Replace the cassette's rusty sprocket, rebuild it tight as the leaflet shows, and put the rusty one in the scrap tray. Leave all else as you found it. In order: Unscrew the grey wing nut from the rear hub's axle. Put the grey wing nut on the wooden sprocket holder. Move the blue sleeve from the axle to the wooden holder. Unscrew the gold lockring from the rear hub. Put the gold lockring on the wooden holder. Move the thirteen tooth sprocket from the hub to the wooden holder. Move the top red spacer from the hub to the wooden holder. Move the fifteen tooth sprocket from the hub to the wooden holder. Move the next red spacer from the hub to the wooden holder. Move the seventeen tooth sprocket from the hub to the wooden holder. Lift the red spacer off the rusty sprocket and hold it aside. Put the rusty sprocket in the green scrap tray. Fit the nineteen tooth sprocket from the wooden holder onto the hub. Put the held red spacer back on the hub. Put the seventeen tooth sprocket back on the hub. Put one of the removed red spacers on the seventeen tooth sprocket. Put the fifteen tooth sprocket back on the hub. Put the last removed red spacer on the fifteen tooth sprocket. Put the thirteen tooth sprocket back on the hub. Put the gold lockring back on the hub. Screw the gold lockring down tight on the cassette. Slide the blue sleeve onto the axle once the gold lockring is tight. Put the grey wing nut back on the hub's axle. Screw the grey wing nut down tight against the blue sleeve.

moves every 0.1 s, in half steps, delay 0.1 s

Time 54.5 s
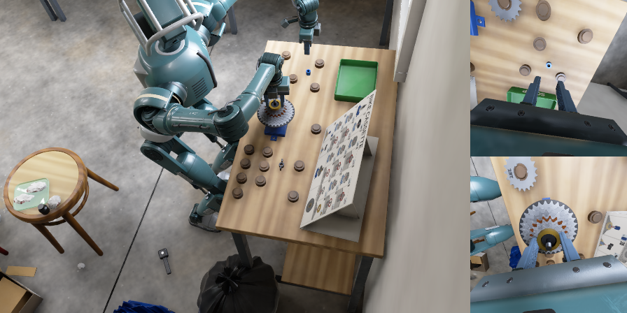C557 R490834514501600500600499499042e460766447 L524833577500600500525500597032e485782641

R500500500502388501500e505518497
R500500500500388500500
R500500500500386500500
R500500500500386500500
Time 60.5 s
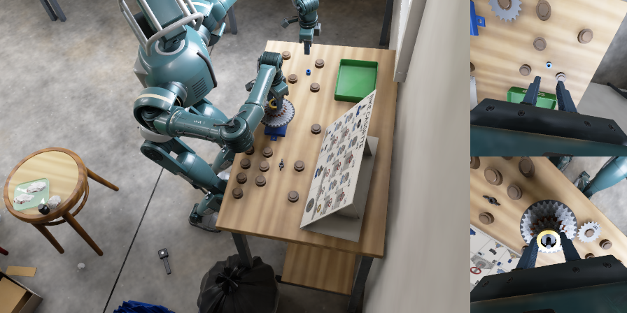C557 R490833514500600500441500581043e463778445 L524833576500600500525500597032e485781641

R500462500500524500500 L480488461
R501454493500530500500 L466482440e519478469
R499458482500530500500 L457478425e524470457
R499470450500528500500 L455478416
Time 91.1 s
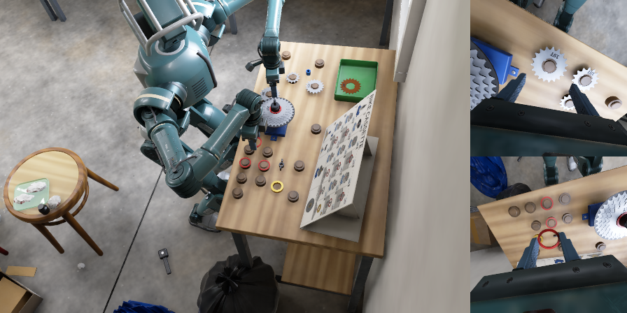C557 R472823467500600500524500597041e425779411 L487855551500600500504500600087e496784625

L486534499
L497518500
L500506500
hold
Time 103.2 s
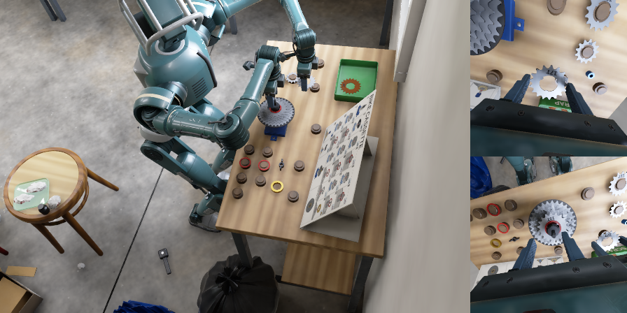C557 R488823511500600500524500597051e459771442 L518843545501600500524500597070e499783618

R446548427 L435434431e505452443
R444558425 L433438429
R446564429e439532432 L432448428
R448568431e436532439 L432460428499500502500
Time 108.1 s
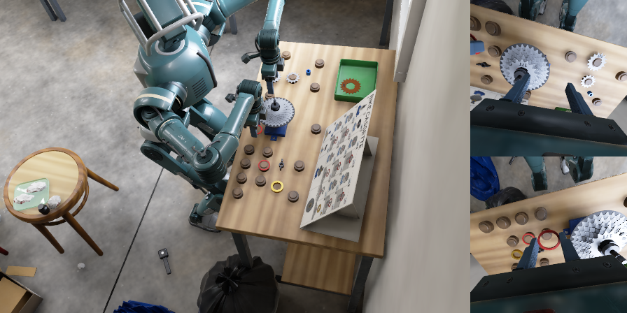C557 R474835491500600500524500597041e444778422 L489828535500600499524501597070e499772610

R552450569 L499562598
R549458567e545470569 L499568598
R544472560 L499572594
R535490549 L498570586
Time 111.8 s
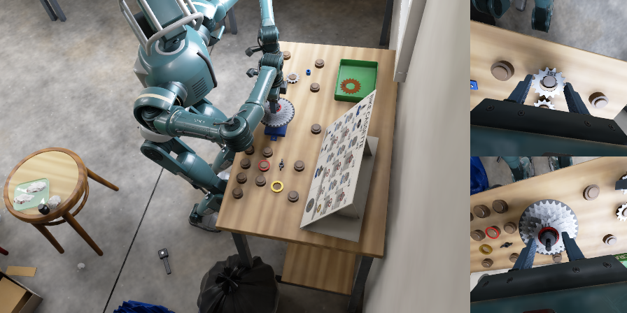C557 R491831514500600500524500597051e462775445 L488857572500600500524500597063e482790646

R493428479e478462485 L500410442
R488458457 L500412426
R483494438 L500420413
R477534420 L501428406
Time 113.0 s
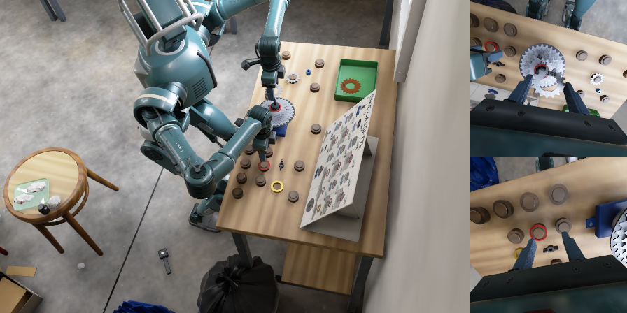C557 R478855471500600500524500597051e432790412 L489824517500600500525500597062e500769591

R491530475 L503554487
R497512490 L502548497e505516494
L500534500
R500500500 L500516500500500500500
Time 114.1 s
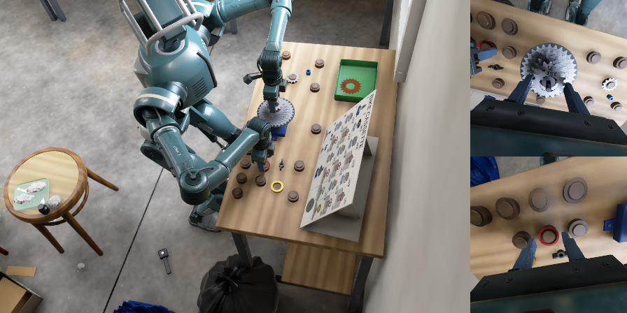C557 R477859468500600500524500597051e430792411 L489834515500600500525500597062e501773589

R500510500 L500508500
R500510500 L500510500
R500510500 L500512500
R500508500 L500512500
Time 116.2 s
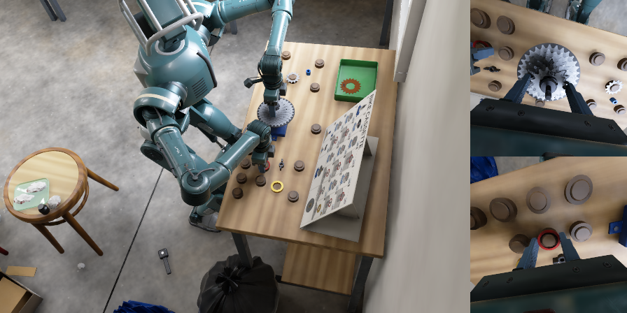C557 R477863468500600500524500597042e430793411 L489839515500600500525500597071e502775589

R500500500500500500490 L500458500
R502482504 L501434506
R504456511 L503420512500500500492
R508430532 L509432530
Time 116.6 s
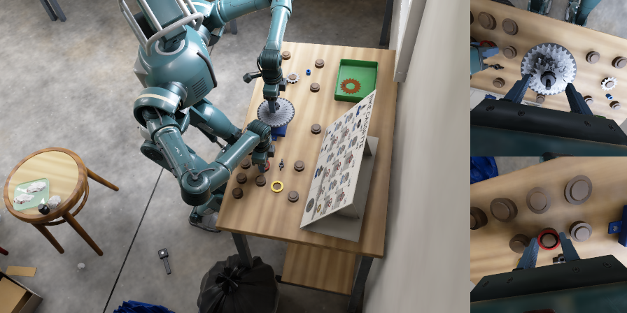C557 R477861468500600500524500597041e430793411 L489831515500600500525500597070e501772590

R516414556 L516460554
R524412575 L525496578
R527416585e569450555 L532526595e491518595
R526422590e567448563 L534548599
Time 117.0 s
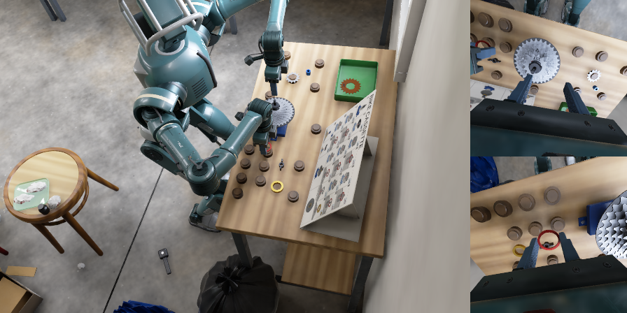C557 R480844479500600500524500597041e439785417 L493822526500600500525500597062e500769601

R528426594 L533558597
R528434596 L531566593
R528444596 L530572590
R525464584 L528576586
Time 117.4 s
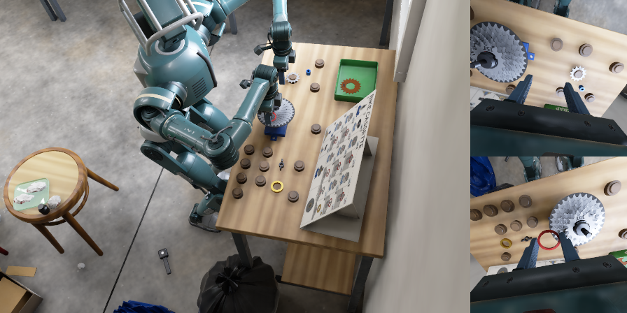C557 R486828500500600500524500597041e453775432 L500834547500600499525501597062e496777623

R519490563 L527578582
R513520538 L524576573
R506546515e511516512 L520570559
R500552503e506520499 L513558538
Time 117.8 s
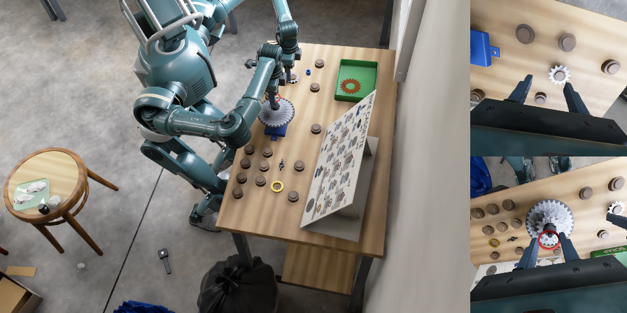C557 R491825514500600500524500597041e461773445 L506851565500600499525501597062e489788638

R498544499e504518498 L506542518
R501528498 L503524505
R500512500 L502510501
hold
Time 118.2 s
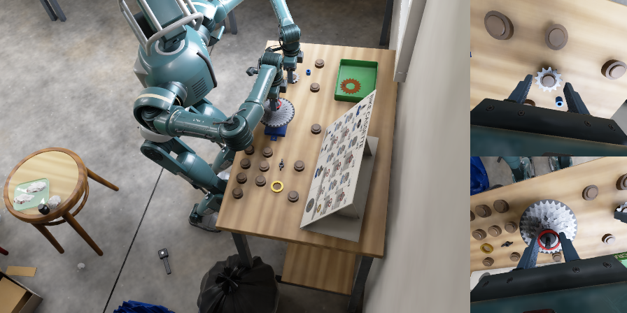C557 R491834514500600500524500597041e462777445 L508860570500600500525501597062e486792641

hold
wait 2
R498502499 L500504500
R497504498 L501510498
R498508499 L501512498
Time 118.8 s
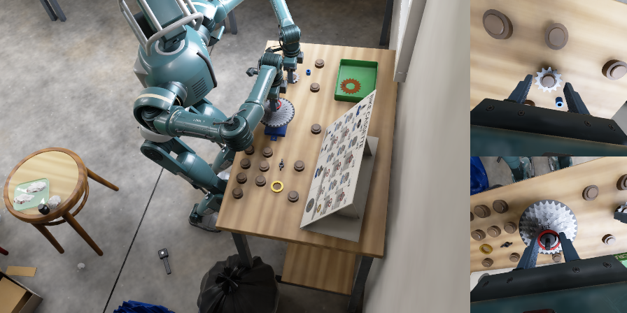C557 R491835514500600500524500597041e462777445 L508861570500600500525500597062e486792641

R500510500 L500512500e501498498
R500510500 L500512500e502494497
R500508500 L500510500e501502498
Le500502500
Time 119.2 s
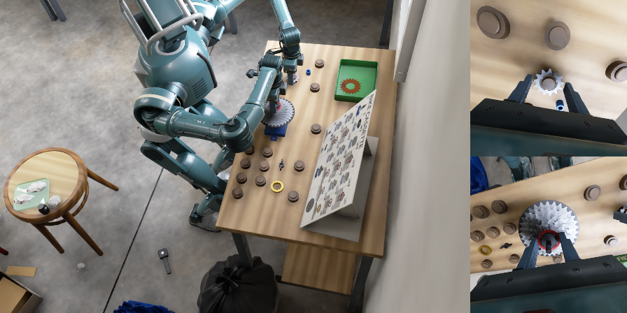C557 R490836514500600500524500597041e462778445 L508864570500600500525500597062e487792641

R500502500
R500500500 L501498498
hold
hold
hold
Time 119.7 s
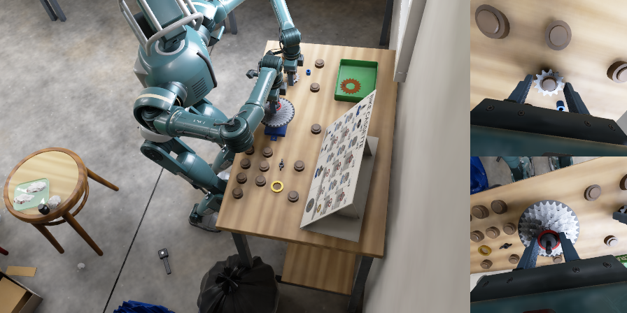C557 R490837514500600500524500597041e463778445 L508864570500600500525500597062e487792641

hold
hold
R500500500500500500515 L500500500500500500486
R500500500500500500510
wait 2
R500484500 L498486499
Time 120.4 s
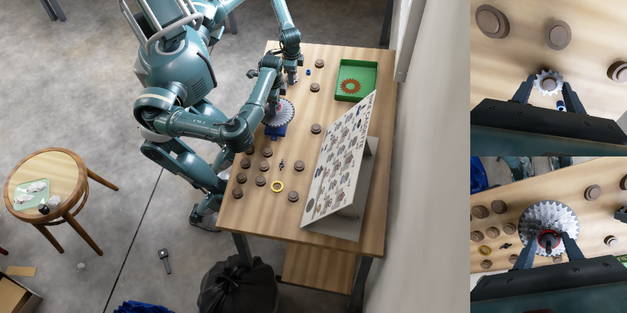C557 R490837514500600500524500597051e462778445 L508864570500600500525500597055e487792641

R500458500 L497462495
R499438494 L492434481500500500490
R500432484 L485416460
R499448456 L480410438
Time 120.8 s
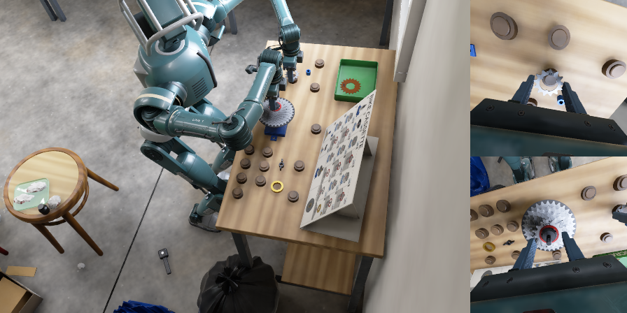C557 R490829514500600500524500597051e461774444 L507856568500600499525501597055e487789640

R498474419 L476414425
R495500394 L472420416e533450432
R495522384 L470428412e531450422
R495538384e434528422 L470434410e527454414
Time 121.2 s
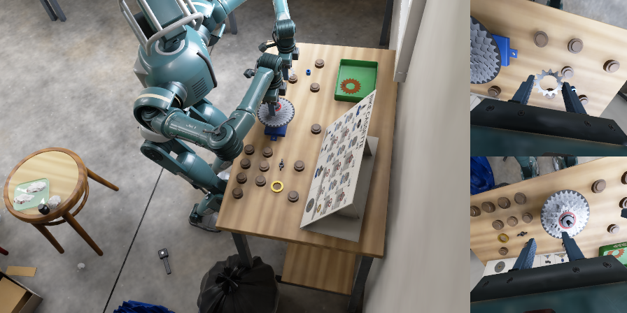C557 R490822498500600500524499597051e453774433 L502838553500600500525500597055e494780628

R495548387e432532431 L468442405499500502500e522458411
R496556389e433536439 L467450403
R496562392 L467460400
R497568398 L468480408
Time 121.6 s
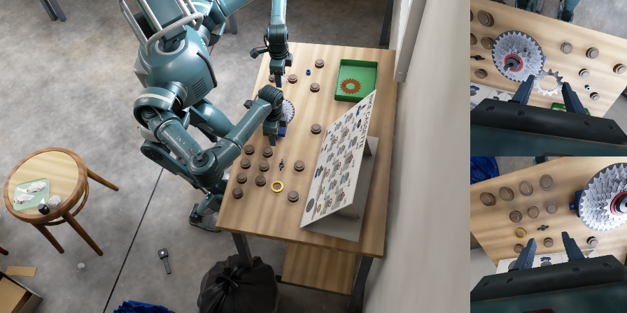C557 R489832473500600500524500597051e438781417 L495824533500600500525500597055e499770608

R496576405 L473504425
R496582418 L484528449
R497582436 L494550472
R498572460 L499554492
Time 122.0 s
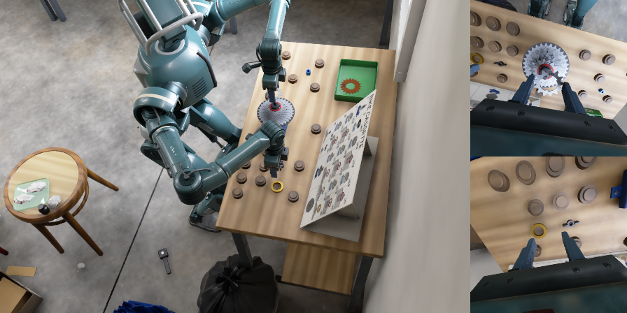C557 R488849452500600500524500597051e426790410 L489824516500600500525500597055e500769591

R499552482 L500544500
R499532494 L500528500
L500510500
R502502501
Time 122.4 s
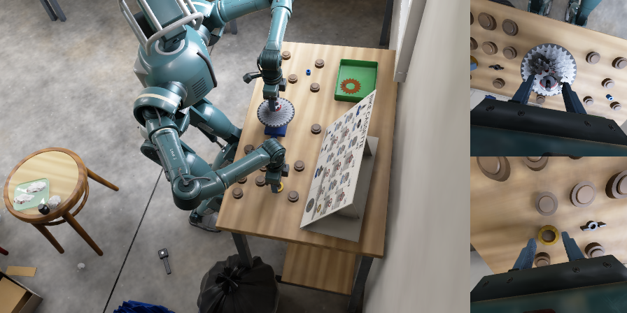C557 R487861447500600500524500597051e424795408 L489834515500600500525501597055e502774589

hold
hold
hold
R500502500 L500502500
R500506500 L503504500
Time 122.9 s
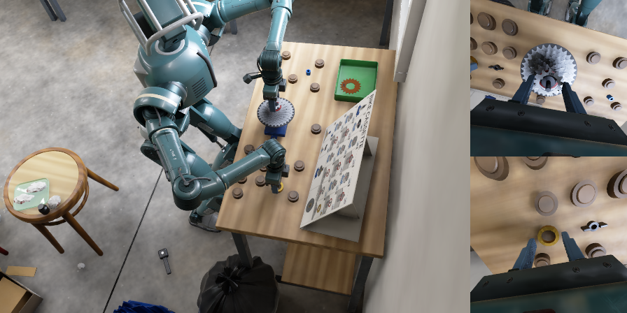C557 R488861447500600500524500597051e424795409 L489834515500600500525501597055e502774589

R500510500 L503506500
R500510500 L502508501
R500510500 L500510500
R500510500 L500510500
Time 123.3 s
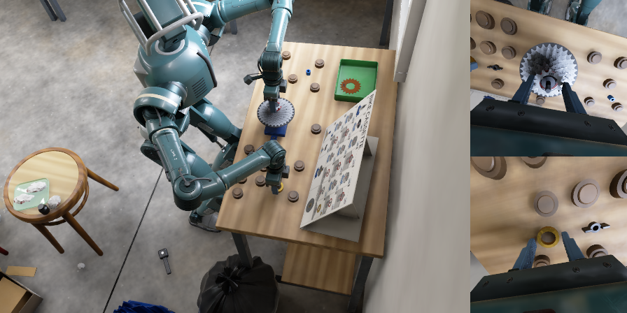C557 R488863447500600500524500597051e424796409 L489836515500600500525501597055e502775589

R500510500 L500510500
R500510500e502496501 L500512500e498498499
R500508500 L500510500
hold
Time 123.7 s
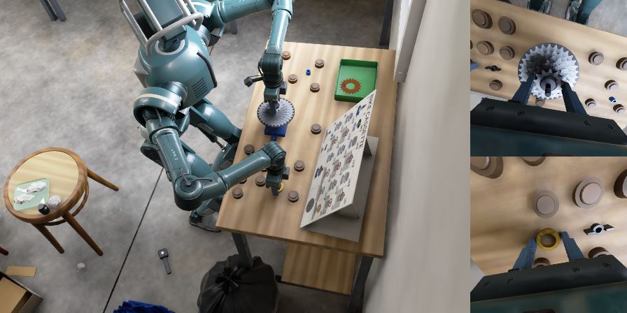C557 R488865447500600500524500597051e425796409 L489838515500600499525501597055e502775589

hold
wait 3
R500500500500500500482 L500500500500500500515
L500500500500500500508
hold
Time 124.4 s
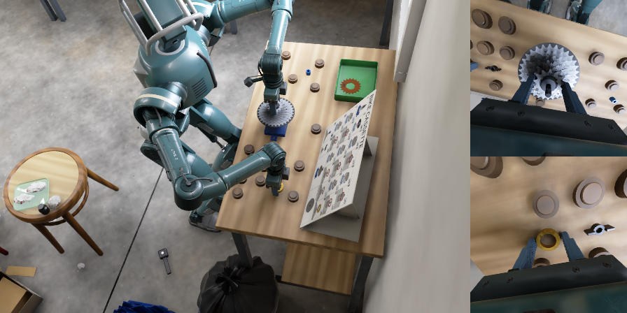C557 R488866447500600500524500597044e425796409 L489838515500600500525501597063e502775589

hold
R500488500 L500488500
R500462503 L500464500
R502436514 L502444504
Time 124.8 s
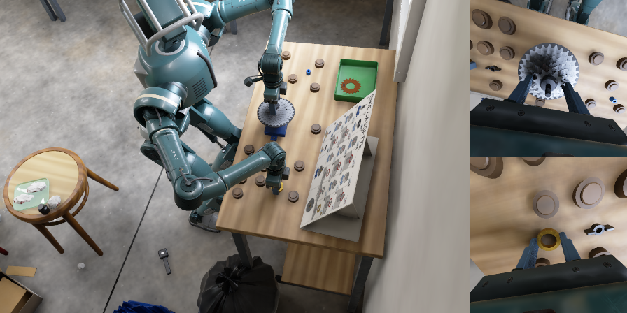C557 R488865447500600500524500597043e424795409 L489837515500600500525500597063e502774589

R500418536 L504436508
R502412558500492500500 L513448526500500500469
R504416572500476500500 L526472551
R504422585502466501500e549460529 L541496574
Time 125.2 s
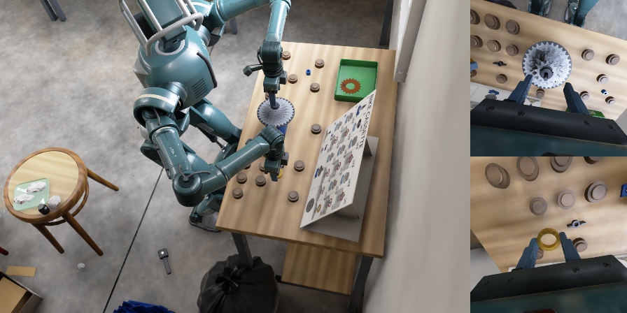C557 R488848454501600500522500598043e427790410 L491825517500600499525500597062e500770592

R505430591502464501500 L550518585
R504436592500464500500 L552534592
R504440598500464500500 L552544592e484530587
R504446601500464500500 L549548590e479528581
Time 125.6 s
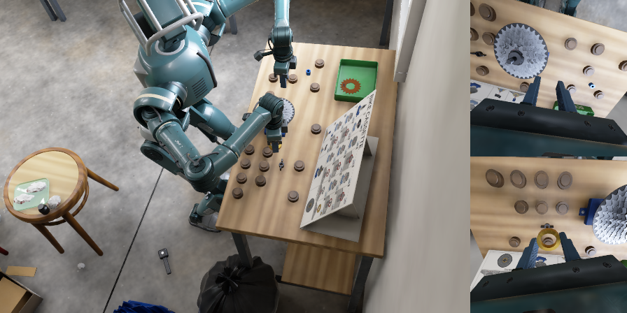C557 R489832473501600500496500600043e438782417 L501828535500600499525501597032e499774611

R503452602500464500500 L548550587e476530575
R504460605502464501500 L548554587
R505470606502464501500 L548556584
R505488596500466500500 L547560583
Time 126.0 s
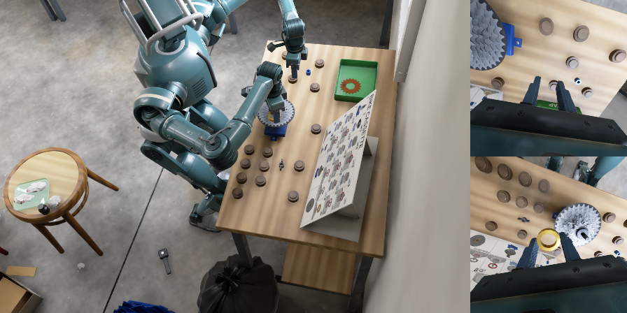C557 R490821496500600500468500595043e452775431 L512839554500600499525501597032e494781628

R503508579501466498500e536494557 L545562582
R502530552501464498500 L541560571
R500548526501464498500 L531556555501500498500
R501552508502464501500 L520548536
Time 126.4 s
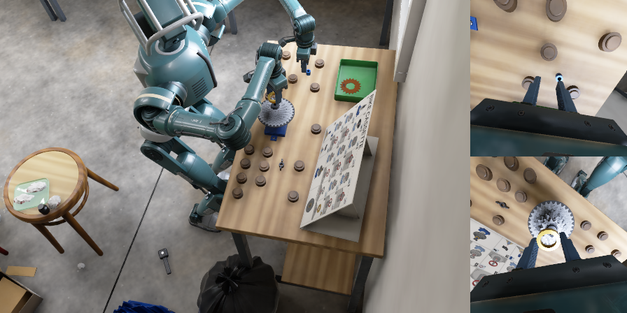C557 R490823513500600500444500583043e461774444 L521852571499600499525501597032e488789639

R502542501500464500500 L510536516
R500526500500472500500 L503522505
hold
hold
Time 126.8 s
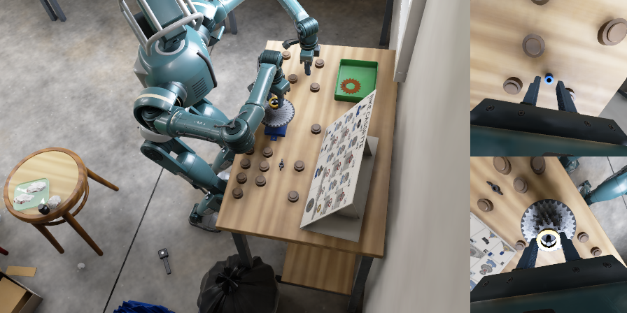C557 R491832514500600500425500566043e463780445 L524860576500600499525501597032e487792641

R500500500 L500500500
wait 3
L500502500
R500502500 L500508500
L500512500
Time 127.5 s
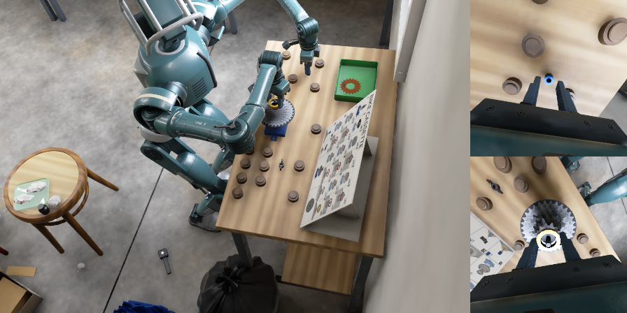C557 R490832514500600500425500566043e463780445 L524861576500600499525501597032e487792641

R501504498 L500512500
R501506498 L500510500
R500508500 L500510500
R500506500 L500512500
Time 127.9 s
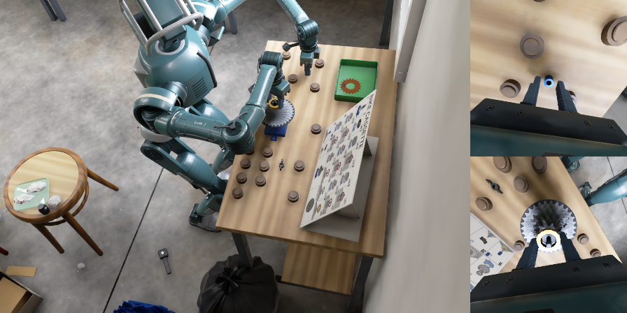C557 R491833514500600500425500566043e463781444 L524863576500600500525500597032e487793640

R500506500 L500512500
R500506500 L500510500
R500504500 L500506500
hold
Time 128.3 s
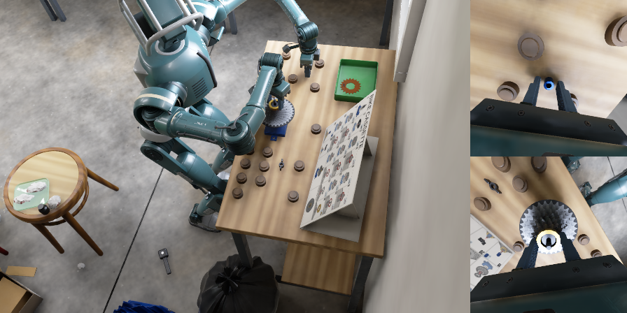C557 R491834514500600500425500566043e463781444 L524866576500600499525501597032e487794640

hold
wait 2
R500502500500546500500 L500500500500500500480
R500502500500594500500
R500502500500612500500e496482499
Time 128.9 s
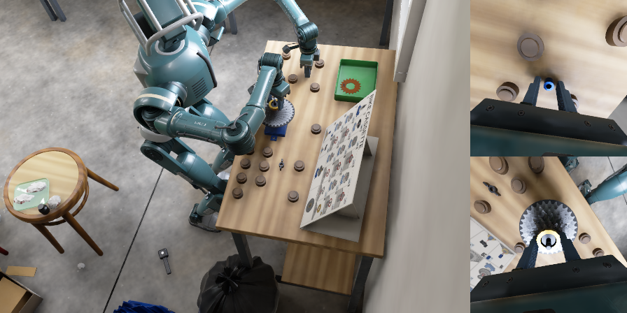C557 R491834514500600500434500575043e463781444 L524866576500600499525501597030e487794640

R500502500500612500500
R500502500500612500500 L502498501
R500502500500614500500 L502496501
R500502500499614502500e496480505 L500490500
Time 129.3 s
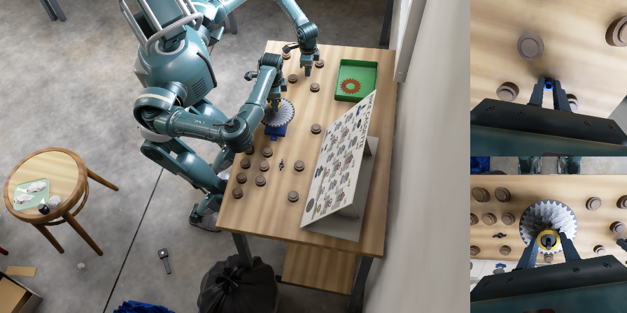C557 R491834514500600501512499599043e462778444 L524866576500600500525500597018e487794640

R500502500499612502500 L500486500500500500490e500490500
R500500500498612499500 L500484500e500486500
R500500500498612499500 L500484500
R502500501500612500500 L500484500
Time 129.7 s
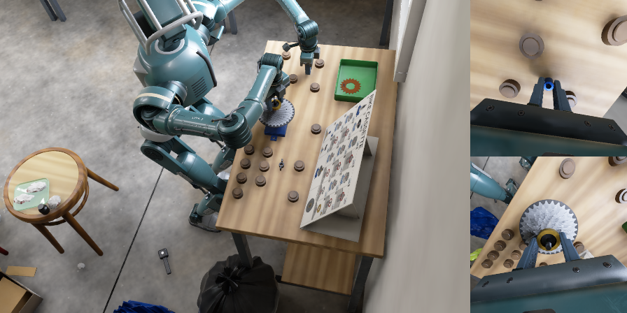C557 R491834514500600500589500547042e461772445 L524863576500600500525500597018e487792640

R502500501500612500500 L500482500
R502500501500612500500 L500484500
R502500501499614502500 L500486500
R502500501499614502500e491476511 L500490500
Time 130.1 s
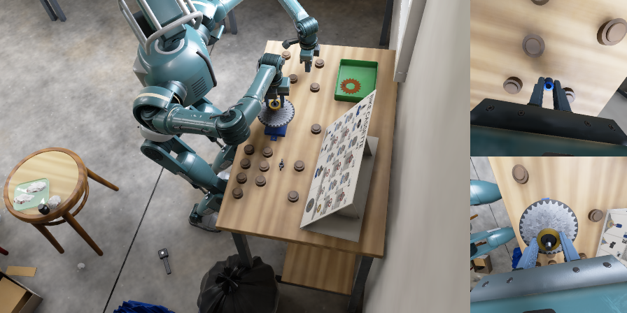C557 R490834514500600501597500475042e461769446 L524859576500600500525500597018e487791641

R502500501500612500500
R502500501500612500500 L500498500
R503500500500612500500
R503500500500614500500e492470514
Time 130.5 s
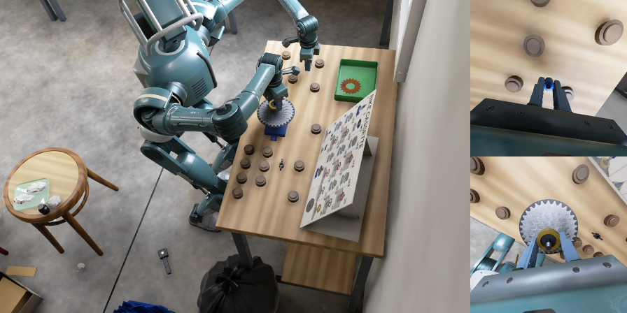C557 R490834514500600500544500410042e459764448 L524858576500600500525500597018e487791641

R503500500499614502500
R503500500499612502500
R503500500500612500500
R503500500498614499500
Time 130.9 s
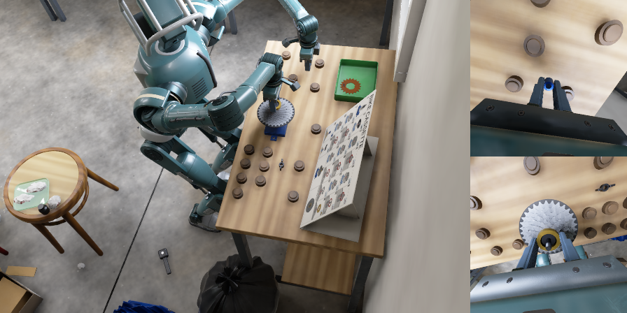C557 R490835514500600500462500408042e457758450 L524858576500600500525500597018e487791641

R503500500498614499500e487464523
R503500500498614499500
R501498498497604500500
R501496498499564502500
